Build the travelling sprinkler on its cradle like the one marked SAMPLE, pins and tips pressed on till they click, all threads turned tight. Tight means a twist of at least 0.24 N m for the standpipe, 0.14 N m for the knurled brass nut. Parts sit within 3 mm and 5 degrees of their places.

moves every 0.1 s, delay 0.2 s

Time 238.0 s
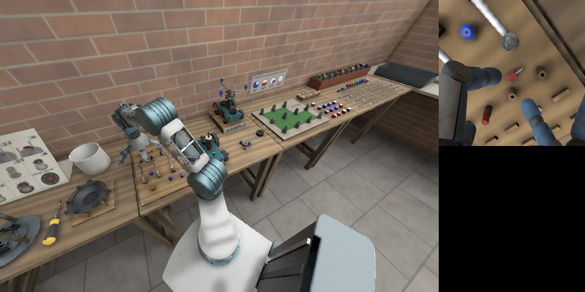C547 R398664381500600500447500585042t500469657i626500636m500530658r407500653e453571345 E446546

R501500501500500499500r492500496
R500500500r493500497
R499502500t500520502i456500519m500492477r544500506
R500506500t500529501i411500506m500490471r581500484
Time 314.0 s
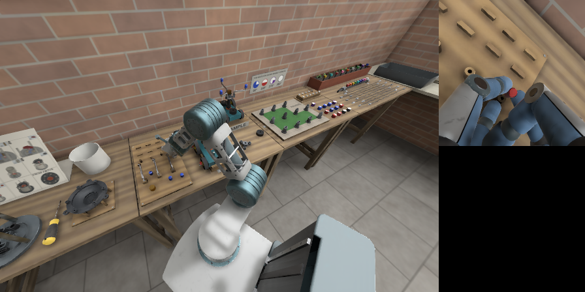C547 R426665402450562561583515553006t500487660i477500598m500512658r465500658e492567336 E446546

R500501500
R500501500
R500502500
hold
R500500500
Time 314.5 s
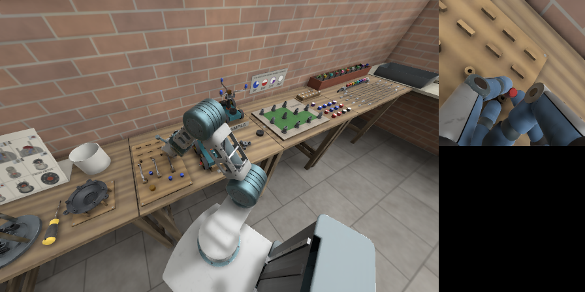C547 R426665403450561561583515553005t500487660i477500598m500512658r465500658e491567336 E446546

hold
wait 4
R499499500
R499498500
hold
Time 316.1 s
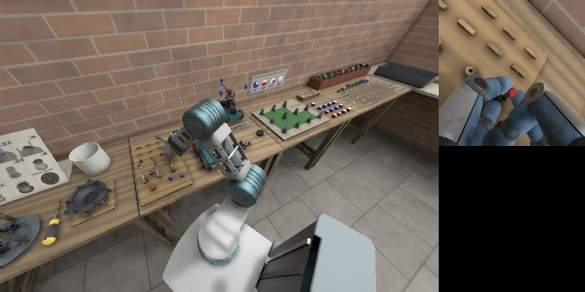C547 R426665402452563560584514552006t500487660i477500598m500512658r465500658e492567335 E446546

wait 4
R500501500
hold
R500501500
R500501500
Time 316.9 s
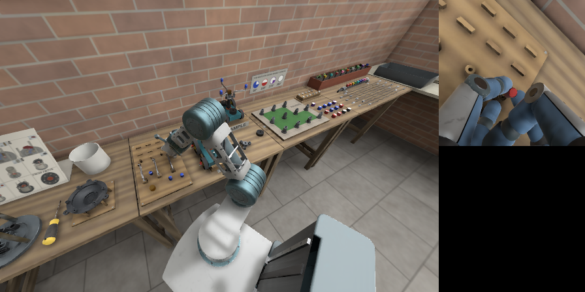C547 R426665402453565560585514552006t500487660i477500598m500512658r465500658e491566335 E446546

hold
R500501500
hold
R500502500
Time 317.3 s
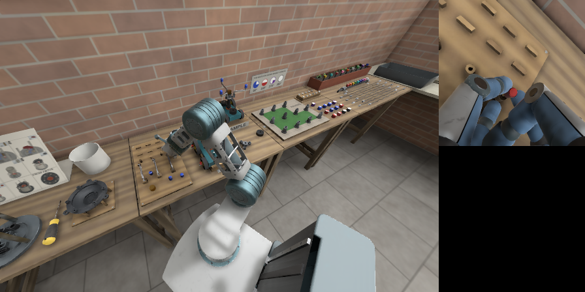C547 R426665402453565560585514552006t500487660i477500598m500512658r465500658e491567336 E446546

hold
R499501500
R499501500
R500502500
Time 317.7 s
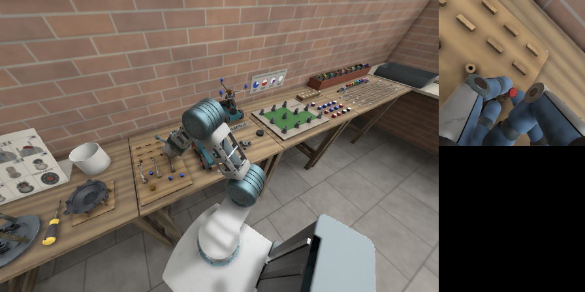C547 R426666402453565560585514552006t500487660i477500598m500512658r465500658e491567336 E446546

R500503500
R500503500
R500503500
R500503500
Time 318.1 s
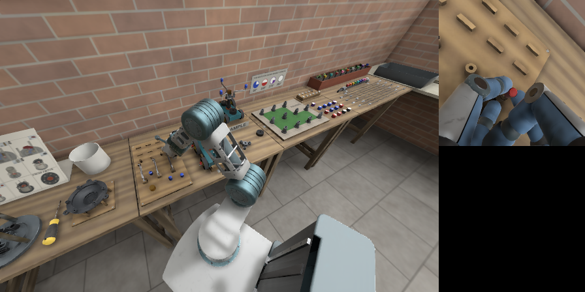C547 R426667402453565560585514552006t500487660i477500598m500512658r465500658e490567336 E446546

hold
hold
hold
Rt500487498m500509500
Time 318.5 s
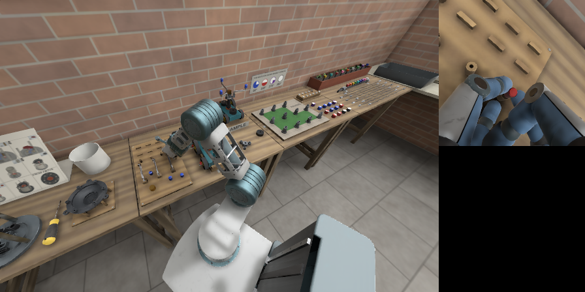C547 R426668402453565560585514552006t500487660i477500598m500512658r465500658e490568336 E446546

hold
Rt500487498m500509500
Rt500488499m500510500
Rt500497500m500506500
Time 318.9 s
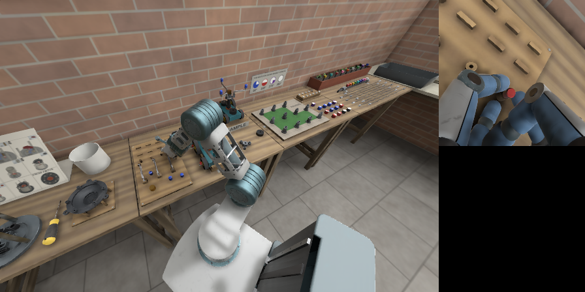C547 R426668402453565560585514552017t500479658i477500598m500516657r465500658e490568336 E446546

Rt500502500
Rt500505500m500501500
Rt500504500
hold
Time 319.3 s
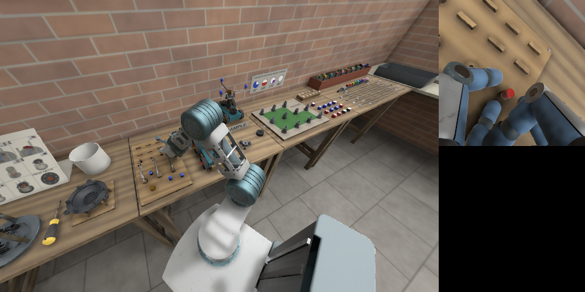C547 R426668402453565560585514552033t500472658i477500598m500524657r465500658e490568336 E446546

Rt500501500
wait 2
R500495500
R500488500
R500479499
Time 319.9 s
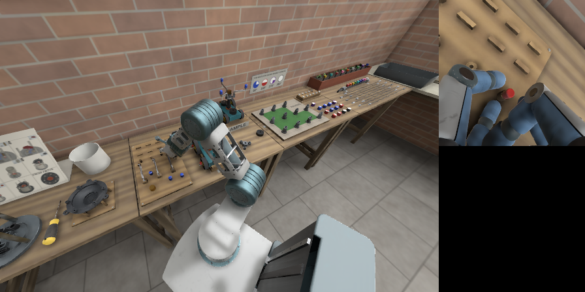C547 R426668402453565560585514552030t500476658i477500598m500524657r465500658e490568336 E446546

R500473499
R500476500
R500484500
R500492500
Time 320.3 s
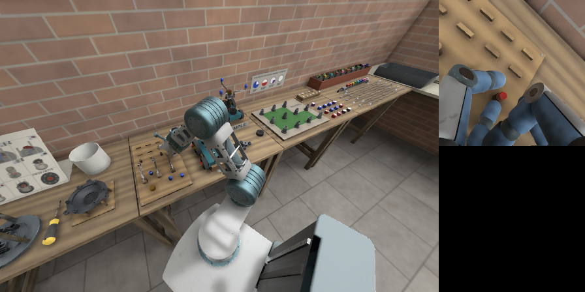C547 R426660402453564560585514552030t500476658i477500598m500524657r465500658e494564334 E446546

hold
hold
hold
hold
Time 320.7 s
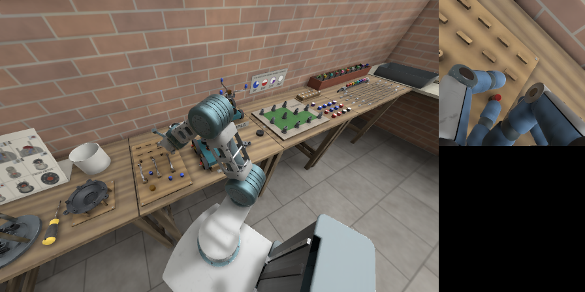C547 R426656402453565560585514552030t500476658i477500598m500524657r465500658e497562332 E446546

R499498499500497497500t500501500i514500532m500499500r465500505
R499496498500494494500t500505498i581500566m500493497r412500482
R498492496500489488500t500501500i647500535m500499500r416500479
R498489494500484483500t500506498i632500511m500492497r445500477
R497487492499479480500t500499501i582500482m500502502r484500489
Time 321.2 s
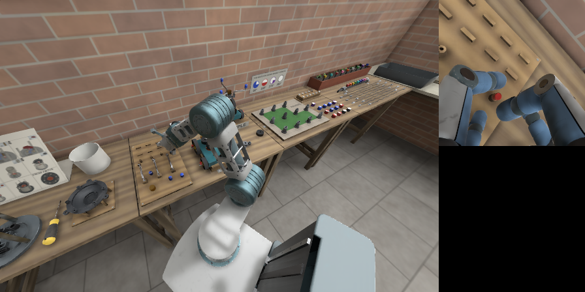C547 R426655401454568557582508557024t500478657i508500648m500521656r413500660e497561332 E446546

R496486492498476479500i526500484m500502501r493500494
R497487494497474479500i509500492
R498489497497472480500i507500494
R499491501496471482500i506500495
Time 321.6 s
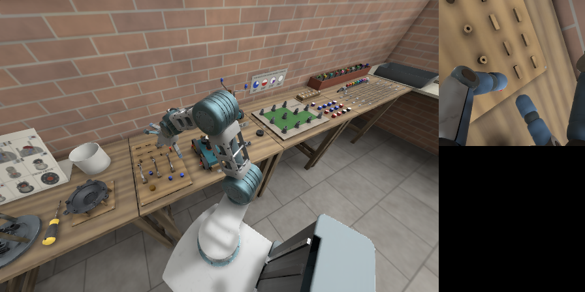C547 R425650398459579545563490577023t500479657i617500645m500521657r380500641e500559332 E446546

R499493505495470483500
R500495508494469485500
R500497510494469487500
R501500511493469489500e483518531
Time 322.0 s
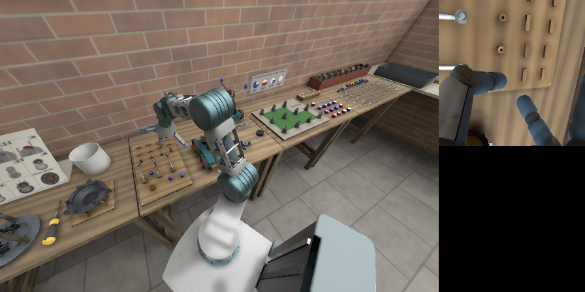C547 R425646398469593521515483597026t500478658i624500639m500523657r376500638e496560338 E446546

R501505511492469491500
R502513510492473493500
R501519508494478495500
R500519504496487498500
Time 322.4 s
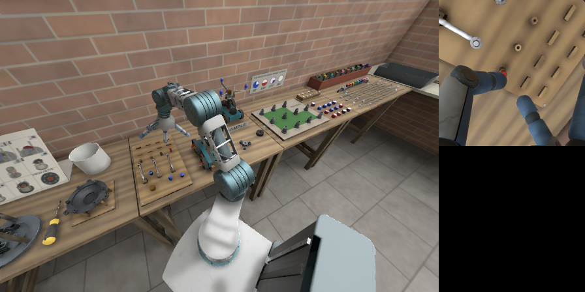C547 R426647402479598499468494595026t500478658i624500638m500523657r376500638e489567350 E446546

R501515501498495499500
R500508500
hold
hold
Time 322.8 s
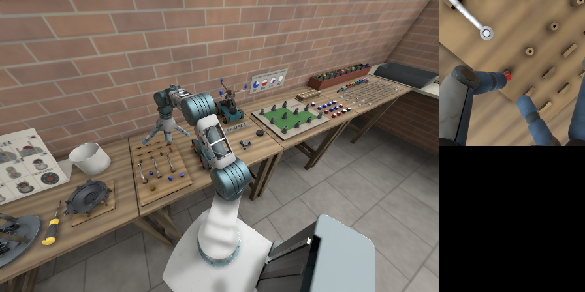C547 R426654403484598491452500588026t500478658i624500638m500523657r376500638e484573358 E446546

hold
R500506500
R500513500
R500523500
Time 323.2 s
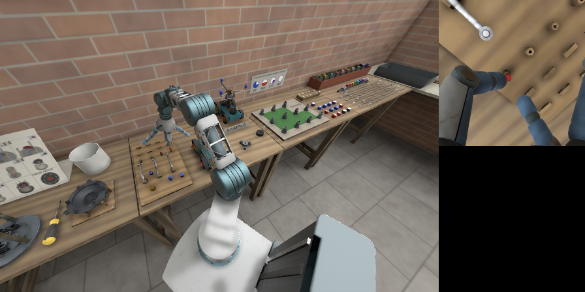C547 R426654403483598491453500588026t500478658i624500638m500523657r376500638e484573359 E446546

R500529500
R501526500
R500517500
R500509500
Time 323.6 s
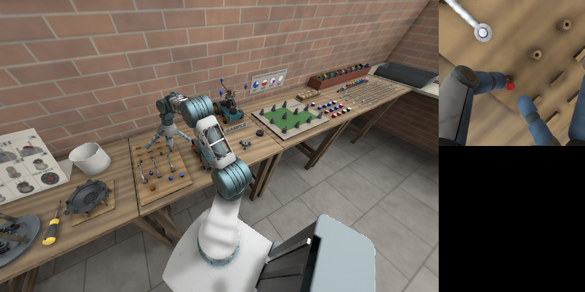C547 R426665403484598491453500588026t500478658i624500638m500523657r376500638e483576360 E446546

hold
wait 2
Rt500506500m500489500
hold
R501499500t500506500m500495500
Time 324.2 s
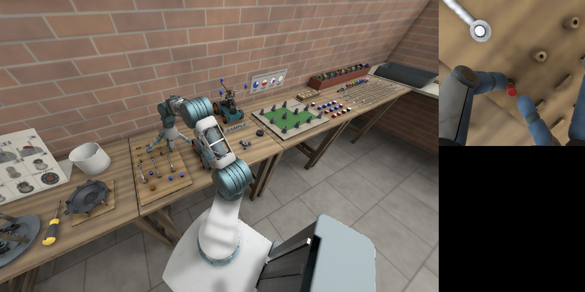C547 R426668403484598491453500588026t500478658i624500638m500523657r376500638e482577360 E446546

Rt500506500m500496500
Rt500503498m500496498
Rt500511493i498500502m500481490r503500503
Rt500518488i494500505m500470480r507500506
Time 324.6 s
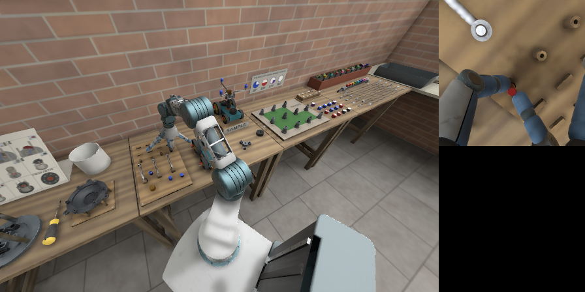C547 R426668403484598491453500588011t500485658i624500638m500515658r376500638e482577360 E446546

Rt500521487i493500506m500468477
Rt500521487i493500506m500467476r507500505
Ri493500505r507500505
Ri493500505r507500505
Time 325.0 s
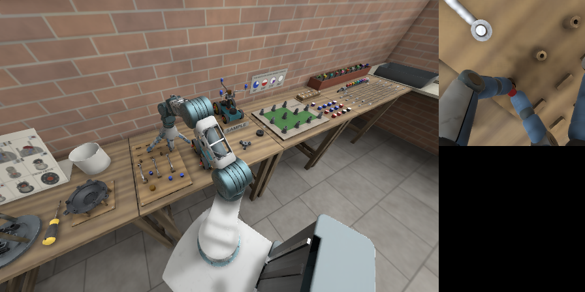C547 R426668403483598491453500588005t500487656i620500642m500511657r381500643e482577360 E446546

Ri493500505r507500505
Ri493500505m500467476r507500505
Ri493500505r507500504
Ri494500504r507500504
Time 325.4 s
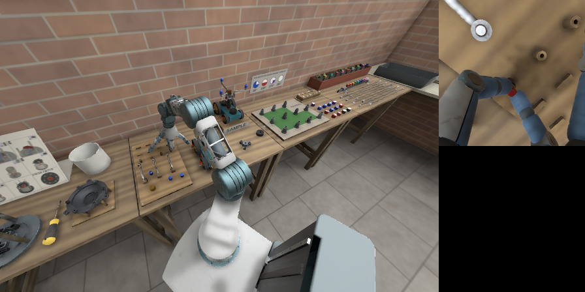C547 R426668403483598491453500588005t500487656i612500648m500511656r389500648e482577360 E446546

Ri498500501m500467475r506500503
Ri501500499r506500503
Ri501500499r505500503
Ri498500501r504500502
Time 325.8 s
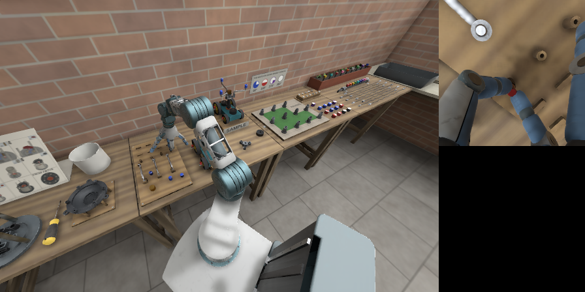C547 R426668403483598491453500588005t500487656i605500653m500511656r397500653e482577360 E446546

R500497499
R500491499i496500502
R504481501e507496497
R510470503e513493496
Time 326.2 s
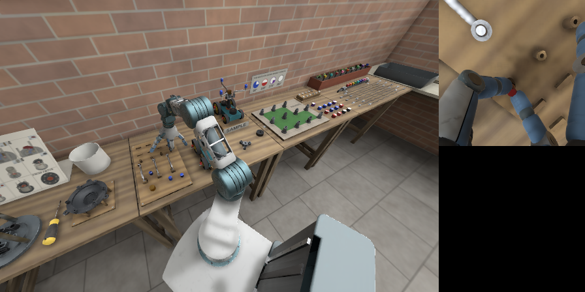C547 R426668403483598491453500588005t500487656i604500653m500511656r402500656e482577360 E446546

R523467507i497500501
R536471512
R545478515i497500501
R550484516
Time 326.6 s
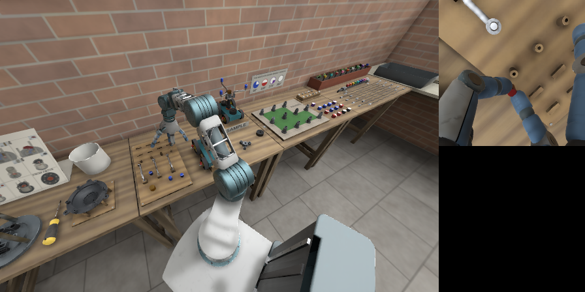C547 R431657404483598492453500588005t500487656i601500654m500511656r402500656e487574359 E446546

R552487516
R552489515
R553490512499501500500
R553491508
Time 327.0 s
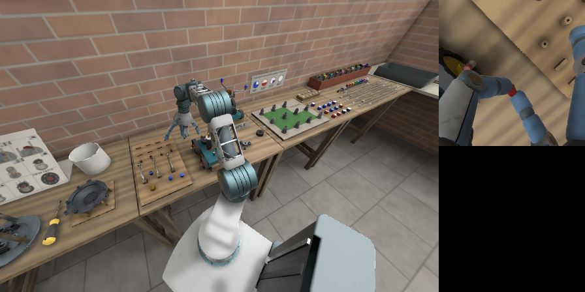C547 R451649411483598491453500588005t500487656i598500655m500511656r402500656e499570359 E446546

R554490502e531496493
R553490495e533495487
R552490487e532492481
R549490480e530489474
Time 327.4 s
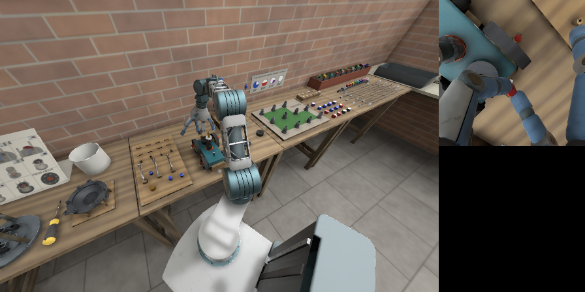C547 R474645415483598491454500589005t500487656i598500655m500511656r402500656e512568357 E446546

R546492473e529488469
R544494468
R541502466
R538514467
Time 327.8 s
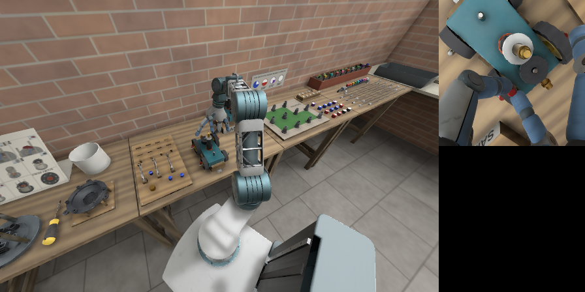C547 R496640407483598491454500589005t500487656i598500655m500511656r402500656e526564347 E446546

R531527473
R521536482
R510535491
R504525496500501499500
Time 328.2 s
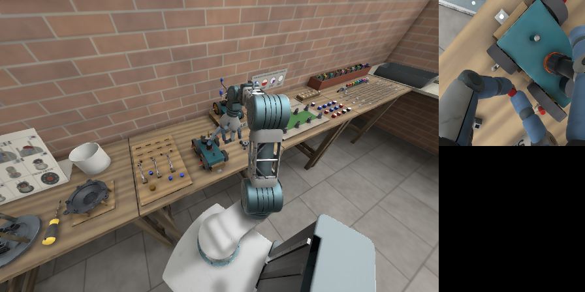C547 R512646394483598491454500589005t500487656i598500655m500511656r402500656e535560333 E446546

R501513499
R500505500
Rt500520488i499500501m500466474
hold
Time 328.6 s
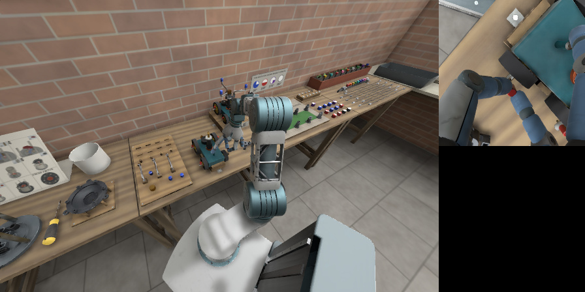C547 R515657391483598491454500589005t500487656i598500655m500511656r402500656e536562334 E446546

hold
R499501499
R498503498501500499500
R498504498
R498505499501501499500
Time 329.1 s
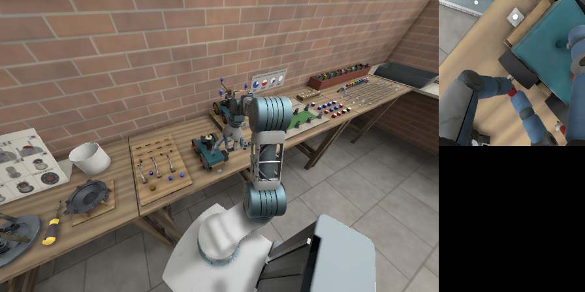C547 R515657391483598491454500589005t500487656i598500656m500511656r402500656e536562334 E446546

R499505500
R500505500
R500506501
R500506501
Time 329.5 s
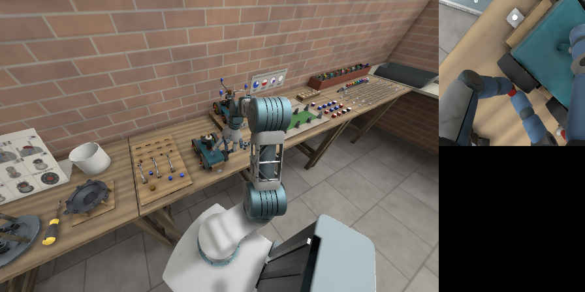C547 R514659390484598492455500589005t500487656i599500655m500511656r402500656e535561333 E446546

R500507500
R500507500
R501507500i496500502
R500500500500500500500
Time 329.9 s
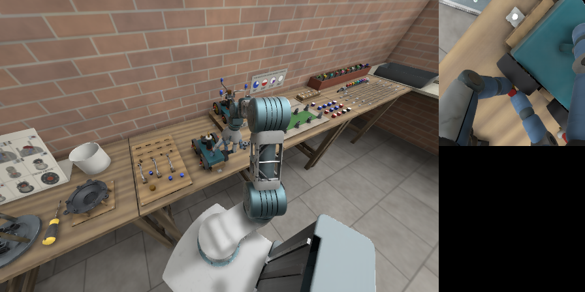C547 R514661391484598492455499589005t500487656i602500654m500511656r402500656e535562334 E446546

hold
hold
hold
hold
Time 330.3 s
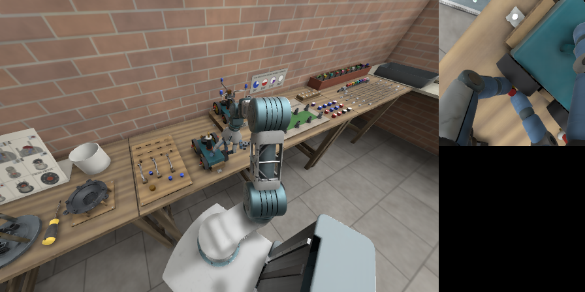C547 R514661390484598492454499589005t500487656i603500653m500511656r402500656e535562334 E446546

hold
R501499500500501499500t500513493i497500501m500476484
Rt500503499i499500500m500494497
Rt500499500i499500500m500502500
